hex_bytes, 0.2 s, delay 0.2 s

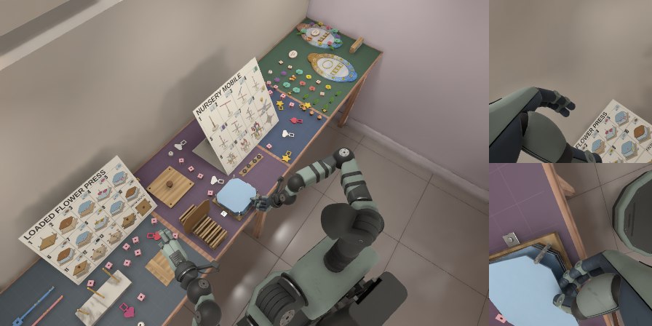R 95 1341 652, -91 28 30, 25 96 -15, 8, tips 12 29 104, 19 49 105, 5 50 105, -8 34 55. L -196 1021 346, -44 71 55, 45 71 -55, 63, tips 12 -1 105, 20 -77 105, 5 -77 106, -8 -34 55. Base. Camera 1407, 4 84 54, 100 -4 0

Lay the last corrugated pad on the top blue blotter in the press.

7DC79677A800800800E688008008008008008008008008008008008008047FF7FF800800800370800800800800800800800800800800800800800800800
